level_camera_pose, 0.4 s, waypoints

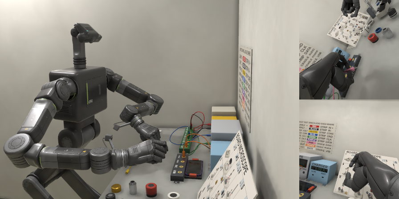R 28 402 909, 73 54 41, 66 -71 -25, 9, tips 17 30 106, 18 64 107, 7 43 74, -10 40 66, -21 39 59. L -3 495 1186, 36 93 -8, -57 29 77, 1, tips 18 -35 105, 19 -57 107, 7 -45 62, -10 -43 56, -22 -42 50. Base. Camera 1339, -1 21 98, 100 5 0
R507600477573554541566429475009t500500500i500500500m500500500r500500500l500500500 L499624546536593492443529577001t500500500i500500500m500500500r500500500l500500500 B500500500

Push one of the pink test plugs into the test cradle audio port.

Ri500499500 L511623548562578497472526592000t501494497i501505497m500500501l501501501
